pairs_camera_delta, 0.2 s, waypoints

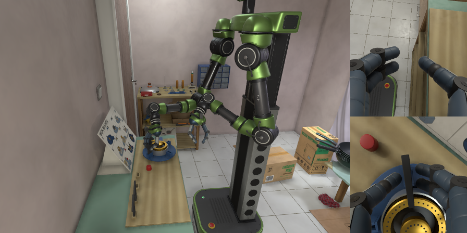R -158 189 1275, -32 94 12, -74 -33 59, 19, tips 0 -18 145, 12 18 147, -12 17 146. L 128 127 1088, 6 95 -31, -100 3 -9, 26, tips 0 22 145, 12 -21 146, -12 -21 146. Base. Camera 784, 0 -91 -40

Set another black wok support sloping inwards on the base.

R: position x=+0 y=-35 z=-14 rotation rx=-0.4 ry=+0.1 rz=-0.2 grip=+8 thumb thumb_x=+0 thumb_y=-4 thumb_z=+0 index index_x=+0 index_y=+4 index_z=+0 middle middle_x=+0 middle_y=+4 middle_z=+0 | L: position x=-38 y=+16 z=-12 rotation rx=-0.2 ry=-0.1 rz=+0.2 grip=-1 thumb thumb_x=+0 thumb_y=+0 thumb_z=+0 index index_x=+0 index_y=+0 index_z=+0 middle middle_x=+0 middle_y=+0 middle_z=+0 | base forward=+0 left=-1 turn_left=+0.0
